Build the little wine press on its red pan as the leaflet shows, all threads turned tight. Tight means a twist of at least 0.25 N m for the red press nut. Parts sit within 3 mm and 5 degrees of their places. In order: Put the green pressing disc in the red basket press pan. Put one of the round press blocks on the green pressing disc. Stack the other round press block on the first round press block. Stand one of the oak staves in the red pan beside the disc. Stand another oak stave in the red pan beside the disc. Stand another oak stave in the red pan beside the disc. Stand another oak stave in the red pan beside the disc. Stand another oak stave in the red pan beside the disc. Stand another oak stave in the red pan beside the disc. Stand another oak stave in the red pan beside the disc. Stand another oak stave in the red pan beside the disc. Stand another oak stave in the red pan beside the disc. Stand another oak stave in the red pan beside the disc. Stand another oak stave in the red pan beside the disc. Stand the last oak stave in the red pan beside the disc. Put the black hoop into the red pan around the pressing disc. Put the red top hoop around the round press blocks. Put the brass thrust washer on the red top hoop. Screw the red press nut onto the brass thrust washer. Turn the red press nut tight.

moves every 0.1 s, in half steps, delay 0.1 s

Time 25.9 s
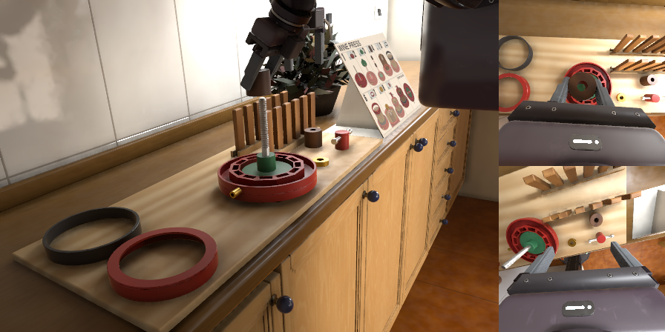C520 R530534499500600500569500572110e603451501 L499533445455582535562500579047e492441366

L508514527
L503510507
hold
hold
hold
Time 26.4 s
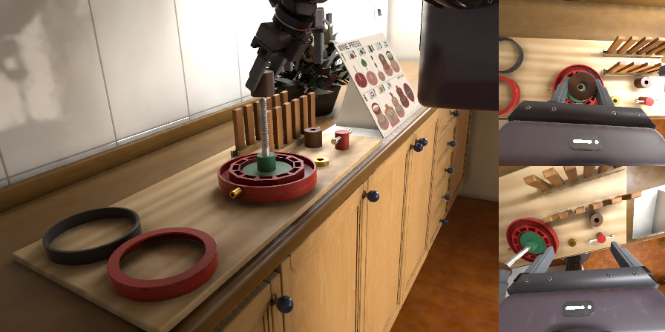C520 R529534499500600500569500572110e603451501 L501535452455582536562500578047e495443374

L500510500
L498522499
L498536496
L499550494
L499572497
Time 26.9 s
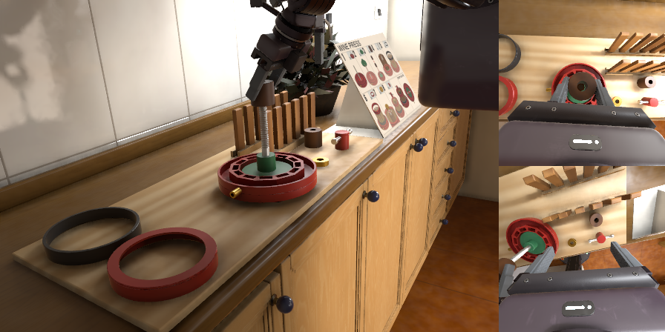C520 R529534499500600500569500572110e603451501 L500543452455582536562500578047e494447378

L501586498
L502586497e498544539
L502574497
L502554497
L502536497500500500519
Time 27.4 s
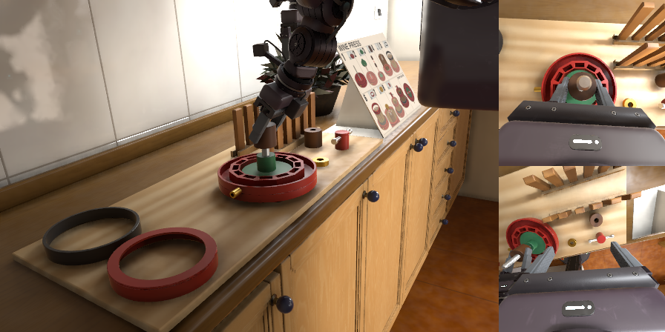C520 R529534499500600500569500572110e603451501 L500565452455582536562500578047e493458387

L499520497
L499508497
hold
hold
hold
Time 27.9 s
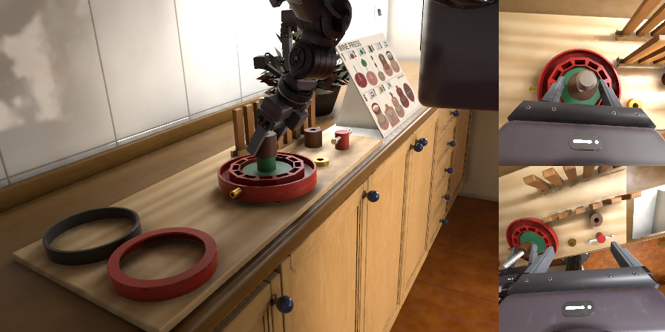C520 R529534499500600500569500572110e603451501 L500568452455582536562500578066e493460388

hold
hold
L502498497
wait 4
L501498496
L499498494
hold
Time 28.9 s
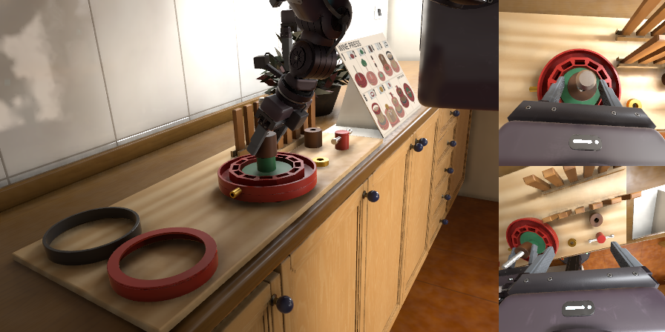C520 R529534499500600500569500572110e603451501 L500568452455582536562500578066e493460388

hold
hold
R508520503506496506464 L512478489
R514544512514492514500 L523454477500502500500
R524572518522486524500 L528432461500510500500
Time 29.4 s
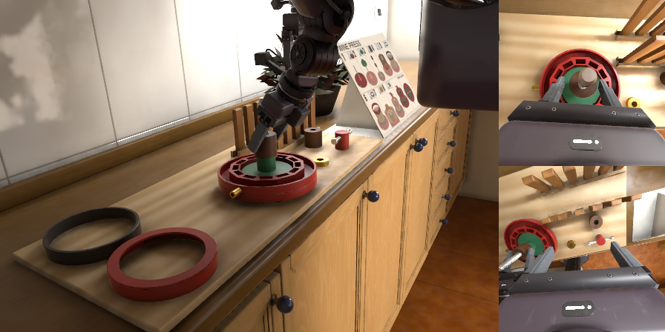C520 R530538500497600503567500574110e604452502 L502564451455582536562500578066e493459388

R526590522526482534500e582584532 L520424448498520499540e486440426
R526590519525482535500e591610529 L485444442497536498540e466448381
R522582517522482532500e595616512 L452470442495552497540e443478335
R518574517520484528500e593604494 L436482441496560495540e444510309
R514562514517488525500e589582482 L434482440496562495536
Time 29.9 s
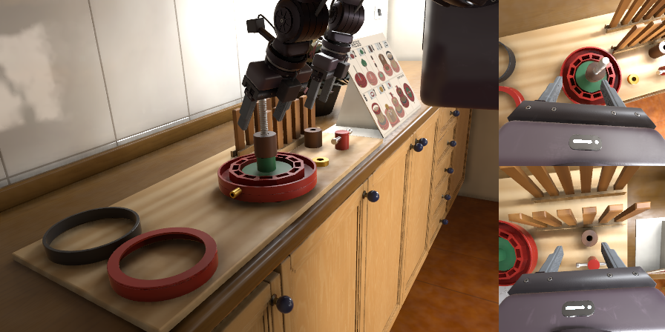C520 R537561507467592521554501584074e626476508 L498550437470584546584501554081e486447361

R516552513514490522500e578560473 L437480439495564497500
R517542511512492518500 L437478436496568499500
R515530510509494516500 L431476430494574501500e513548379
R508518506 L428478428493574503500e507554413
L428480428492570502500e499550451
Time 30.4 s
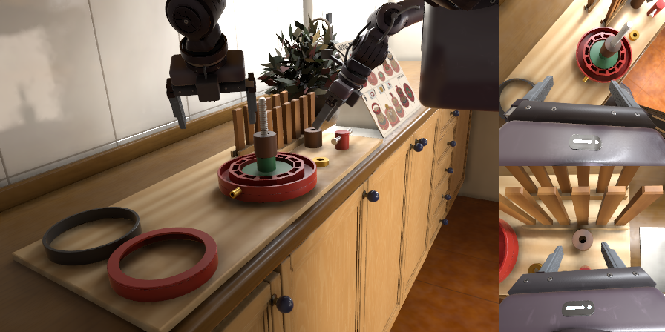C520 R541573510450582527548500588074e646491502 L480545420504586550600500493110e483457316

L437484436493560500500e494530487
L449486447494548501500e492516504
L465488462495536504500e490506515
L480492472496526502500e492500516
L491496484499514502500
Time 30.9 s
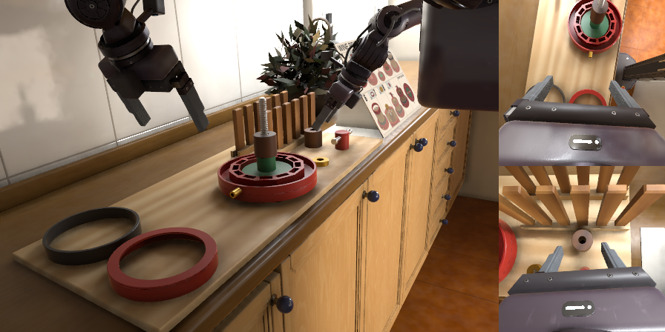C520 R540574510450582527548500588074e647491501 L465541406524589540586500448110e483465310

L497498493499504502500
hold
hold
hold
hold
R504500501502500501500 L503498499
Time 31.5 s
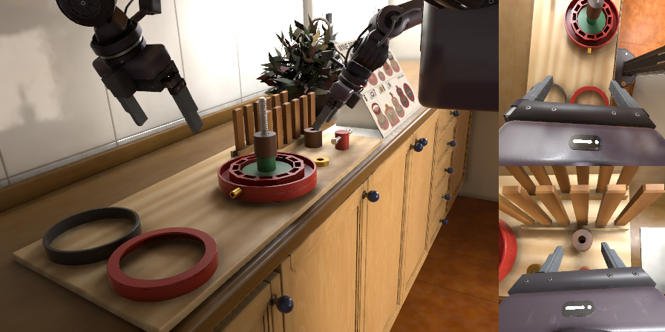C520 R540574510450582527548500588074e647491501 L464541404525589538584500445110e482465311

hold
L503500499
L503500499
hold
hold
R493512503
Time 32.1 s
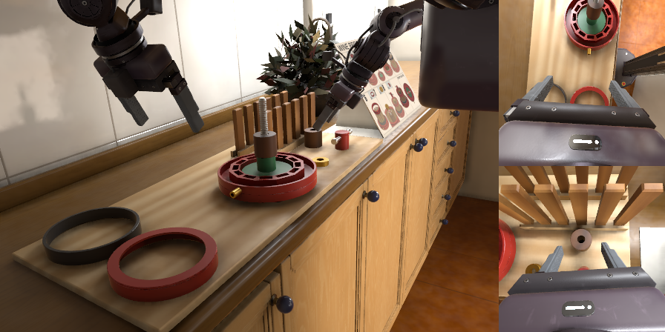C520 R540574510450582528548499588074e647492501 L464541405525589538584500445110e482465311

R482530509
R472540513e452494526
R472542513500500500464e453504524
R481532507e465506517
R489514505e475500510
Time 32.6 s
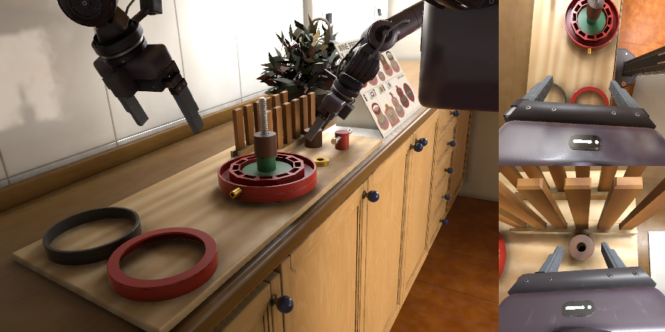C520 R535582513450582528548499588074e638491505 L464541405525589538584500445110e482465311

R497504501
hold
hold
hold
hold
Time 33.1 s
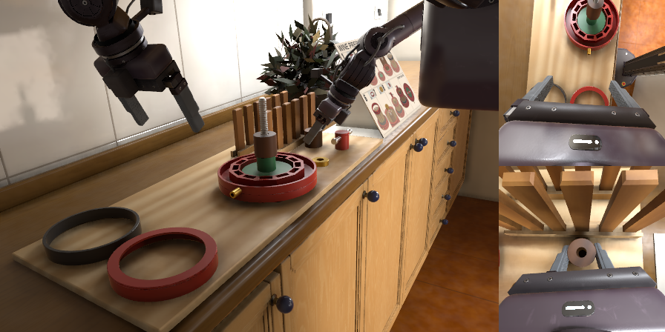C520 R534584514450582528548499588047e636491507 L464541405525589538584500445110e482465311

hold
R501474496
R497448491
R484432466
R470426440
R463426425500500500500
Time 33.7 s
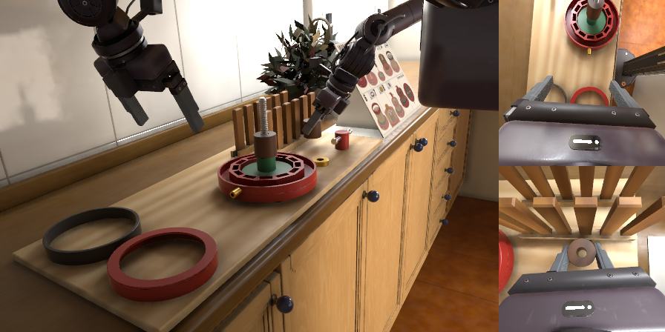C520 R531573509449582528548500588047e635489507 L465541405525589538584500445110e482465311

R458430422
R458432422e406464522
R461432421e396456515
R462432420e393452506
R462432420e391444495
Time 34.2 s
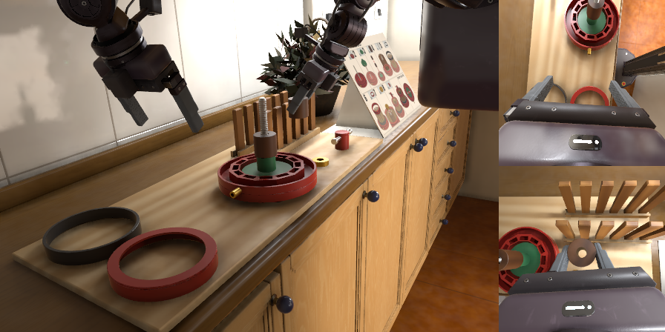C520 R520554488449582528548500588047e611479511 L464541405525589538584500445110e482465311

R461432421e391430480
R459432420e396410462
R460438419e407392441
R461446417e418390424
R460464419e425416421
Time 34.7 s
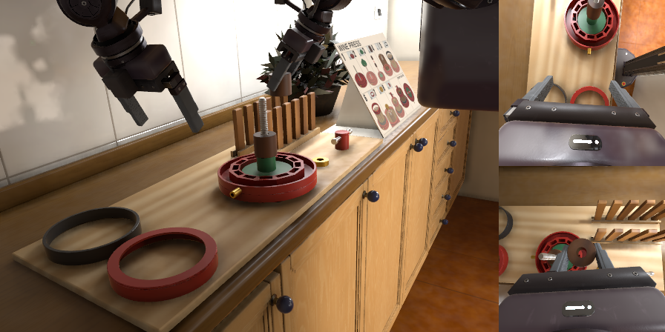C520 R509538468450582528548499588047e589459503 L464541405525589538584500445110e482465311

R463486425e427456433
R473506446
R487514470
R498510489
hold
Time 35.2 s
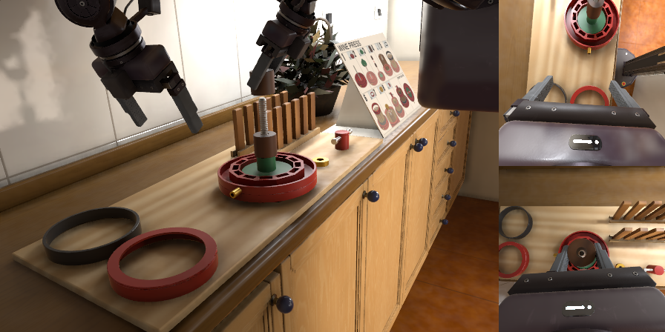C520 R500536451450582528548499588047e571448487 L464541404525589538584500445110e482465311

hold
hold
R503510499
R501522503
R501536503
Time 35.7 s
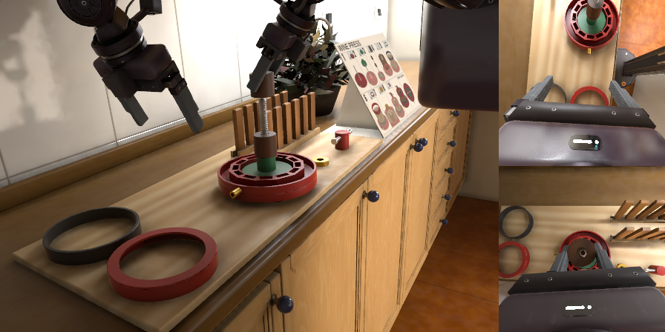C520 R500536451450582528548500588047e571448488 L464541404525589538584500445110e482465311

R502546501
R504558501
R504564501
R504554501
R503536499500500500519
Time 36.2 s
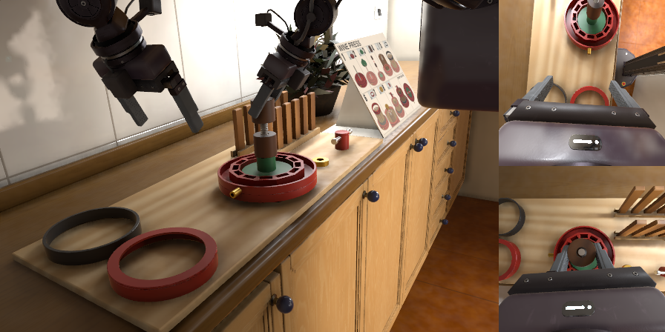C520 R500551452450582528548500588047e564456488 L464541404525589538584500445110e482465311

R504520501
R504508501
R504504501
Re498498496
hold
